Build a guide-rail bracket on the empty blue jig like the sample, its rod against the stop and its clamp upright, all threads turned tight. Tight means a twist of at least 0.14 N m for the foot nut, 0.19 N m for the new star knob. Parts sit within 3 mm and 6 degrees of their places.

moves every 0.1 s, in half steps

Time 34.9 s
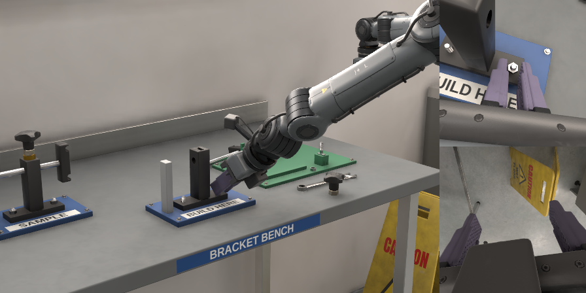C516 R616629808500600500567500574094e672559737 L503631610445566552569500573017e599542553

L496500505499484498500
L494500509500484500500
L490500511500490500500
L487500510
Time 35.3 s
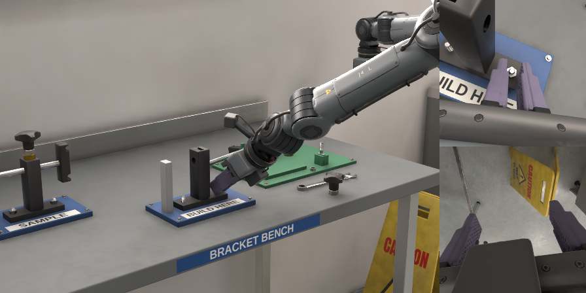C516 R617629808500600500567500574094e672559737 L502631612441566546561500579017e601544555

L490500506
L495500503
hold
hold
L500500500500500500483
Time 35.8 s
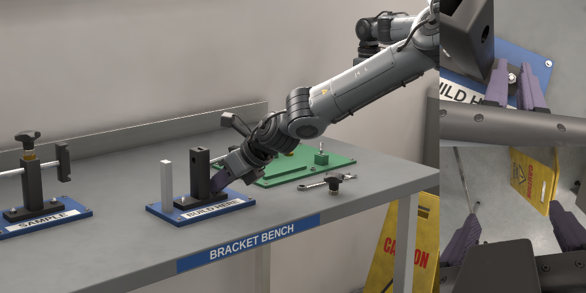C516 R616629808500600500567500574094e672559737 L500631613441566546561500579017e600545556

hold
hold
hold
L500500500500502500500
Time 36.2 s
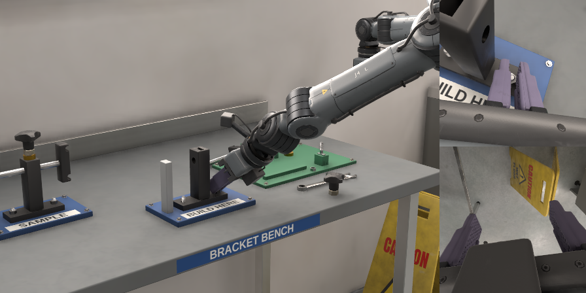C516 R616629808500600500567500574094e672559737 L500631613441566546561500579012e600545556

L501500502500514500500
L502500503500530500500
L504500502500538500500
L504500502498538501500
